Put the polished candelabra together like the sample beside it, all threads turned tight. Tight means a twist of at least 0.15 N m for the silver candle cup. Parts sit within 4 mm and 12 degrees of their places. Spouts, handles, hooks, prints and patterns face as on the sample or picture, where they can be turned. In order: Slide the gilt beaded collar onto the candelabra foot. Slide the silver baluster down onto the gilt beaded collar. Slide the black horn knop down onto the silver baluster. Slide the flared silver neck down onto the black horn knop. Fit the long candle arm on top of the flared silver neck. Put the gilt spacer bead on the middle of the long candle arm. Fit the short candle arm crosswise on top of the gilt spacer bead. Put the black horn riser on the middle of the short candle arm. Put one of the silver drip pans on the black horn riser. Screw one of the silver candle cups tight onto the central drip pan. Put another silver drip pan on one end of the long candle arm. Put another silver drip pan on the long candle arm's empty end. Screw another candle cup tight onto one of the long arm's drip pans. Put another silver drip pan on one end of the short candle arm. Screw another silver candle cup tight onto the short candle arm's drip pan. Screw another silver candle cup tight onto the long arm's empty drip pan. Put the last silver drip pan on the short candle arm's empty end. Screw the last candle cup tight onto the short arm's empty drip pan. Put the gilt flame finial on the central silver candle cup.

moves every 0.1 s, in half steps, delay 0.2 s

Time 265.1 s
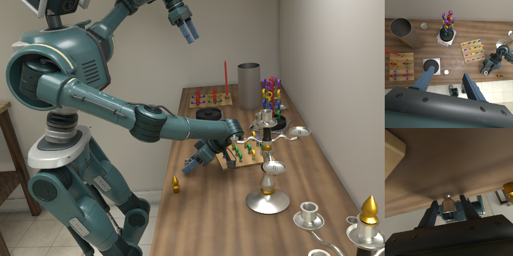C525 R479658514428565521472501404052e462592462 L495567595540591487471500404068e425533659

R500486498494492470500
R500484500494492470500
R500484500496492470500
R502482500496492468500
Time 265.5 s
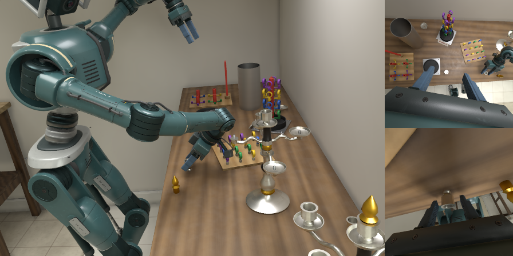C525 R479655514442581515478502402052e461586453 L495567595540591487471500404068e425533659

R502482498496492468500
R502482498496492468500
R502482500494492470500
R502482500494490470500
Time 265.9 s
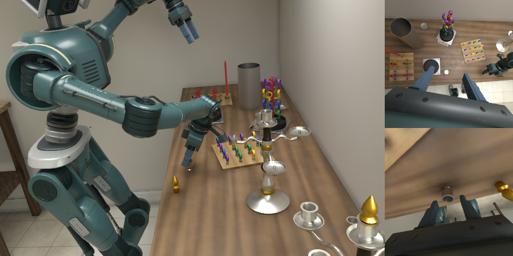C525 R480651513463593509485503401052e461580446 L495567595540591487471500404068e425533659

R502482500494490470500
R502482500496492470500
R502484500496494474500e499476488
R502488500497494480500e502480496
